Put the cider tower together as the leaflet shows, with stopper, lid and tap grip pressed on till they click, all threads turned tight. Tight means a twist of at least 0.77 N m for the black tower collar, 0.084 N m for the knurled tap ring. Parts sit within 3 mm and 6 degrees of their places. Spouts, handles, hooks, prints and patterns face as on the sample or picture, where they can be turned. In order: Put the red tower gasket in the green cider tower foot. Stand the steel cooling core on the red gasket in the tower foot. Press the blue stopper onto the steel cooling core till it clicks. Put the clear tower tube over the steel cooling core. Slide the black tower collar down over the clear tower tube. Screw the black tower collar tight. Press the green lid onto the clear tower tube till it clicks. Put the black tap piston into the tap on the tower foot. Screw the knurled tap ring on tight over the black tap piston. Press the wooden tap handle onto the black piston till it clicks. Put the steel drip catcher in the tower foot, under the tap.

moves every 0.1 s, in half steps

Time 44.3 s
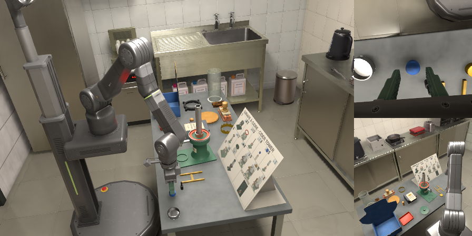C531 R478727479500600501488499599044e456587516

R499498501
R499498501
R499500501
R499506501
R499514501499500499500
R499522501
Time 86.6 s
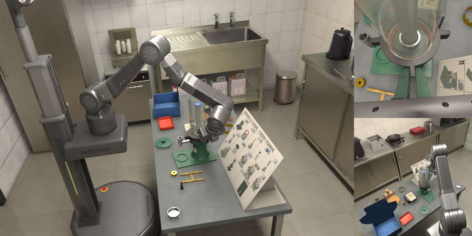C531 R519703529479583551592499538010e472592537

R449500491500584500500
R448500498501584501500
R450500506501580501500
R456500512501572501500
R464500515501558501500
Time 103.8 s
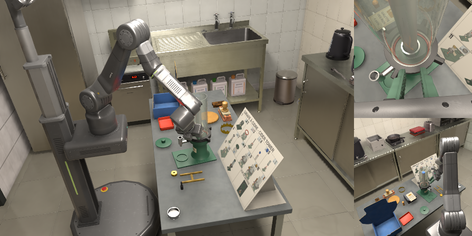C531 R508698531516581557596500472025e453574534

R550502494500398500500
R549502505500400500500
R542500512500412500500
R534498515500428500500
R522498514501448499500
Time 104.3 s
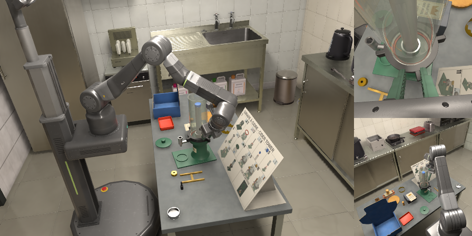C531 R519699532472581552589501546025e473593539

R514502512501464499500
R504512507499482499500
R501520504499494499475
R499516501
R499506501
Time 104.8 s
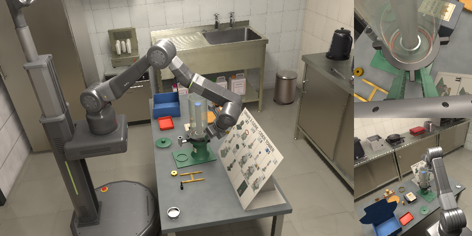C531 R521702533464581547579500561017e477598541

R496498501500502500500
R497498503
hold
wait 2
R496508499500510500500
R492516497500522500500
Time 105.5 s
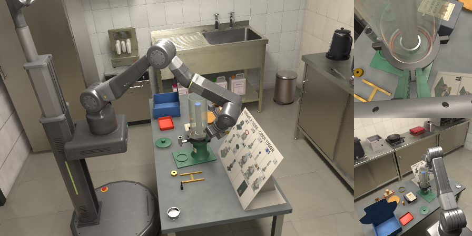C531 R521702533465581547580500560010e477597541

R489518494500530500500
R489518494500530500500
R486518494500532500500
R487520496500530500500
R490518498500524500500
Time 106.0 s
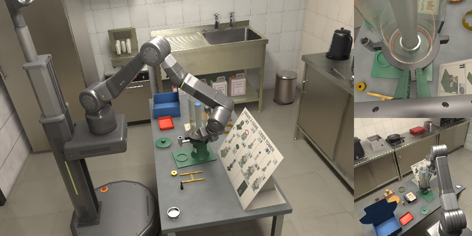C531 R518703531478581554593500538010e472593536

R494518500500516500500
R494518500500514500500
R496518501500512500500
R496518501500512500500
R494518500500514500500
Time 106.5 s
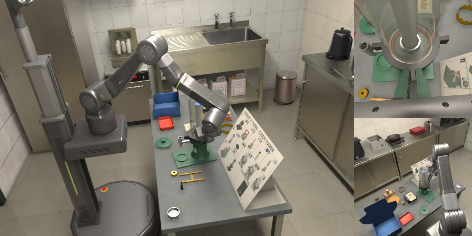C531 R516703530484581557596500527010e470590535

R492520500500522500500
R486520500500528500500
R500500500500500500500
hold
hold
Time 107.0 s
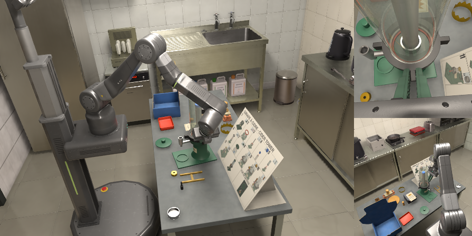C531 R515703530488581558598500519010e468589534

hold
hold
R501502501
R501510501
R503518503
R497520503499506499500
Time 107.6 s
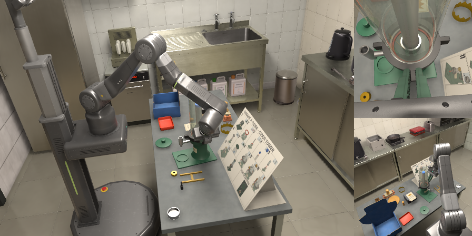C531 R515703530488581558598500519010e468589534

R494520503499512499500
R491520503500516500500
R490520501499516501500
hold
R490520501499508504500
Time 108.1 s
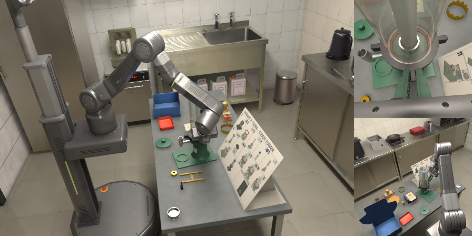C531 R515703530494580559599498512010e467587533

hold
hold
R489520503500510503500
R484520501500516503500
R487520501
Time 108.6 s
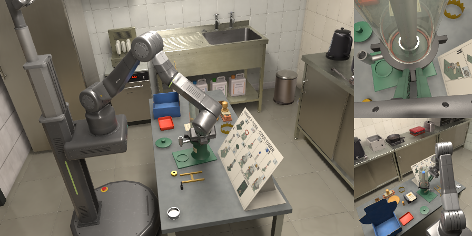C531 R514703530498580560600498506010e465586533

hold
hold
R489520503499510504500
R484520501499518504500
R480520503499522504500
R477522503499522504500
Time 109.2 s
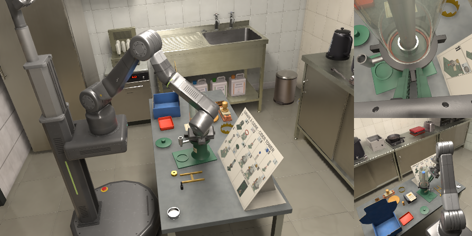C531 R513703530502580560600498500011e463584532

R480522503499520504500
R479520504497518506500
R479522504496514504500
hold
hold
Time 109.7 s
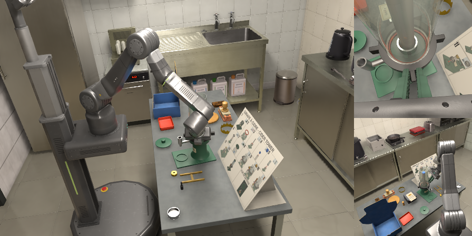C531 R512703530508579560599498489011e461583531

hold
R494512503499502501500
R500502503499500499513
R501500501
hold
